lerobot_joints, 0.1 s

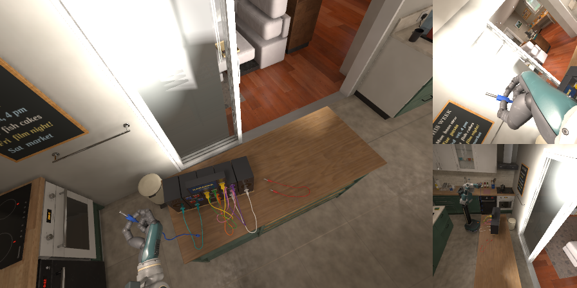R joints 124 42 -53 78 -109 68 -67, 559 -153 1636, 55 83 2, 83 -55 -1, 2, tips 18 33 107, 18 56 109, 6 45 63, -10 43 56, -22 42 51. Torso joints 684. Base. Camera 449 -499 2213, 52 14 -84, 4 -99 -14
{"j1.pos": 123.7, "j2.pos": 41.8, "j3.pos": -53.2, "j4.pos": 78.2, "j5.pos": -108.7, "j6.pos": 67.7, "j7.pos": -67.2, "grip.pos": 2, "thumb_x.pos": 18.4, "thumb_y.pos": 33.5, "thumb_z.pos": 106.9, "index_x.pos": 18.5, "index_y.pos": 56.3, "index_z.pos": 108.5, "middle_x.pos": 6.3, "middle_y.pos": 44.7, "middle_z.pos": 62.8, "ring_x.pos": -9.8, "ring_y.pos": 42.9, "ring_z.pos": 55.5, "little_x.pos": -22.0, "little_y.pos": 41.9, "little_z.pos": 51.0, "t1.pos": 683.5, "forward.pos": 0.0, "left.pos": 0.0, "turn_left.pos": 0.0}

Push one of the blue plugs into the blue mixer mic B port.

{"j1.pos": 121.7, "j2.pos": 42.5, "j3.pos": -54.6, "j4.pos": 83.6, "j5.pos": -112.6, "j6.pos": 66.8, "j7.pos": -61.8, "grip.pos": 0, "thumb_x.pos": 19.1, "thumb_y.pos": 45.5, "thumb_z.pos": 101.0, "index_x.pos": 21.4, "index_y.pos": 44.4, "index_z.pos": 101.5, "middle_x.pos": 6.3, "middle_y.pos": 44.8, "middle_z.pos": 62.8, "ring_x.pos": -10.0, "ring_y.pos": 42.8, "ring_z.pos": 55.6, "little_x.pos": -21.3, "little_y.pos": 41.0, "little_z.pos": 51.6, "t1.pos": 683.5, "forward.pos": 0.0, "left.pos": -0.1, "turn_left.pos": 0.0}
